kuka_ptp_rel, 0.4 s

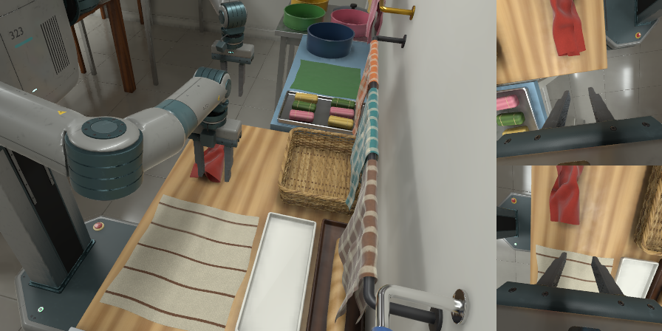R joints 89 18 -100 105 86 -80 -3, 544 -11 935, 0 0 -100, 100 0 0, 60. L joints 101 72 -118 121 84 -73 -41, 474 410 927, 0 0 -100, -100 0 0, 44. Torso joints 755. Base. Camera 787 -702 1616, -16 73 -67, 97 24 3

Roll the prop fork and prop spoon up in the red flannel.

R: PTP_REL {A1 -0.16, A2 0.35, A3 0.00, A4 -0.26, A5 0.04, A6 0.19, A7 -0.61}
L: PTP_REL {A1 -0.07, A2 -0.63, A3 0.03, A4 -0.23, A5 0.11, A6 -0.09, A7 0.36}
SET_base({forward -60.6, left 60.1, turn_left -0.10})
